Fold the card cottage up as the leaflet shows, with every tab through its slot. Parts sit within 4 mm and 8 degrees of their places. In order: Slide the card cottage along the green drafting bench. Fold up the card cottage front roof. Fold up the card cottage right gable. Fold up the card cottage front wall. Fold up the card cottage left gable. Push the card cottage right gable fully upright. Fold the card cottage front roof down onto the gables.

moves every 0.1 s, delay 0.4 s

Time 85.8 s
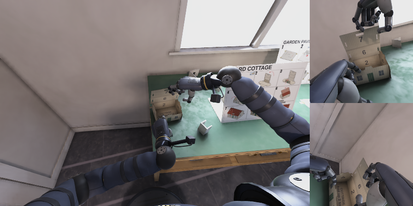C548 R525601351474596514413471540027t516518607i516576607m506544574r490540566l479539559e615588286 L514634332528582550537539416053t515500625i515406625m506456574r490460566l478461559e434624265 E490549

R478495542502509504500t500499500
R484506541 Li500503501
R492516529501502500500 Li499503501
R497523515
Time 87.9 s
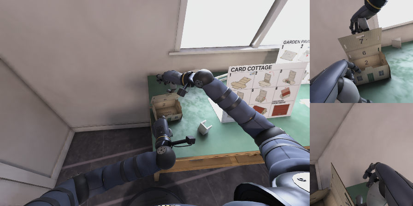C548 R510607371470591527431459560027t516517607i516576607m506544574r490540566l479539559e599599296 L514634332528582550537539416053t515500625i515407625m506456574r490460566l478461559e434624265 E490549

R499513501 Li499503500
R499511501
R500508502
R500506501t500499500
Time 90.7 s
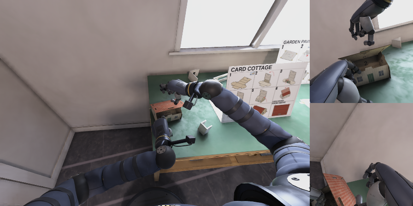C548 R514609357473593525430463561027t516517606i516576607m506544574r490540566l479539559e607598287 L514633332528582550537538415052t515500625i514410626m506456574r490460566l478461559e434624265 E490549

R500523500 L476494481e477501490
R500523499 L471493487e473499491
R500518499 L471493494
R500514500 L476494498
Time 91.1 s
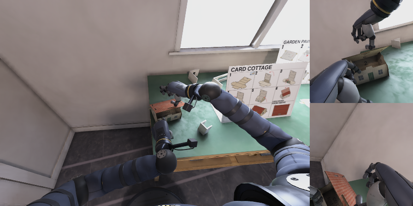C548 R514611357473593525430463561027t516517606i516576607m506544574r490540566l479539559e607599286 L514631326528582549537538415053t515500625i515407626m506456574r490460566l478461559e434624263 E490549

R500511500 L482496498
R500509500t500501500 L490497499
R500508500
R500508500
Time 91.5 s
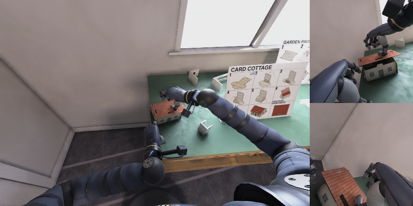C548 R514620357473593525430463561027t516517606i516576607m506544574r490540566l479539559e607601283 L503628320528582550537538415053t515500625i515407626m506456574r490460566l478461559e423624260 E490549

R500509500t501499500
R500509500t501498501
R500510500t501497501
Rt501495501 L499501501
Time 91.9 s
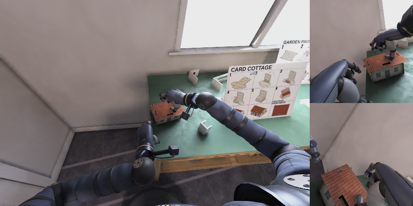C548 R514624357473593525430463561026t516519606i516576607m506544574r490540566l479539559e607602282 L498626320528582549537538415053t515500625i515407626m506456574r490460566l478461559e418624258 E490549

hold
Rt501494501
Rt501493502
hold
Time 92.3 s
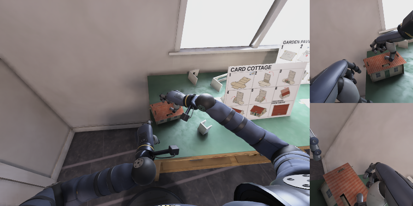C548 R514625357473593525430463561023t515521606i516576607m506544574r490540566l479539559e606603282 L498626320528582550537538415053t515500625i515407626m506456574r490460566l478461559e418624259 E490549

Rt500493501
hold
R500502502 L497498501
R500494502t499489503i499505504 L494496500t500506500i500494500
R500482502t498483512i499513516 L492495500t500512498i500487498
R501470503500500500500t498483515i499520517 L492494499t500511498
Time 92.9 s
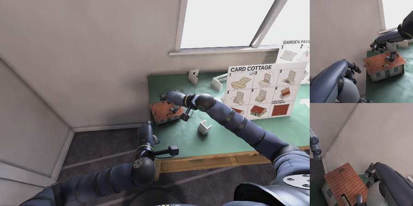C548 R514625357473593525430463561026t517518607i516576607m506544574r490540566l479539559e606603282 L498627320528582550537538415053t515500625i515407626m506456574r490460566l478461559e418624259 E490549

R505463508498501498500t497481511i500523509 L491493498
R508459513497502497500t502487504 L492494498e492496502
R510461517496502496500t501495501 L492495499
R511466519495502495500t500498500 L492495499
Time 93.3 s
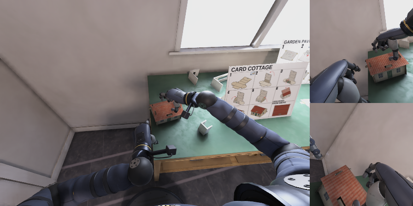C548 R514620357473593524430463562047t516504616i515587620m506544574r490540566l479539559e607602282 L495625319528582549537538415066t515508624i515397625m506456574r490460566l478461559e417623257 E490549

R509472516495502495500t499500500 L492494499
R506479511497502496500 L493494498
R503489506 L495497499
R502496502
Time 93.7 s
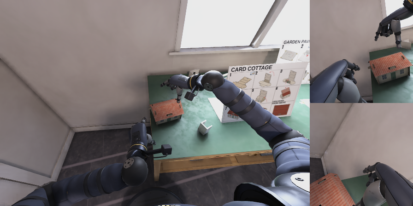C548 R518604363478595520430470565071t516488623i515606624m506544574r490540566l479539559e606595291 L492622319528582550537538415072t515513623i515395624m506456574r490460566l478461559e413622258 E490549

L500500500
hold
hold
hold
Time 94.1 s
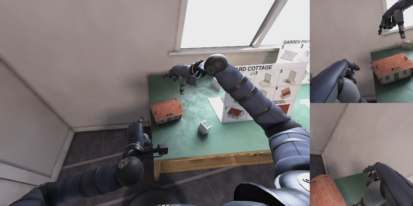C548 R521597367483597517430476568071t515488623i515606624m506544574r490540566l479539559e604589299 L489620318528582549537538415072t515513623i515395624m506456574r490460566l478461559e411621258 E490549

hold
L500500499
hold
hold
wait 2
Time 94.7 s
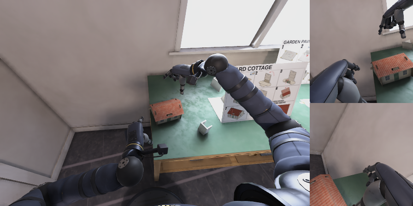C548 R521596367483597517430476568071t515488623i515606624m506544574r490540566l479539559e604589298 L489620318528582549537538415072t515513623i515395624m506456574r490460566l478461559e411621257 E490549

hold
hold
hold
hold
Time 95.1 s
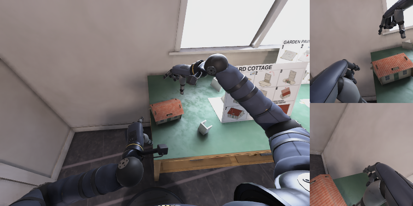C548 R521596367483597517430476568071t515488623i515606624m506544574r490540566l479539559e604589298 L489620318528582549537538415072t515513623i515395624m506456574r490460566l478461559e411621257 E490549

hold
hold
hold
hold
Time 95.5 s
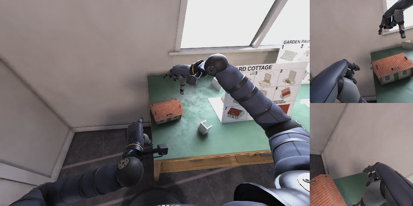C548 R521597367483597517430476568071t515488623i515606624m506544574r490540566l479539559e604589298 L489620318528582549537538415072t515513623i515395624m506456574r490460566l478461559e411621257 E490549

hold
hold
hold
hold
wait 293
done
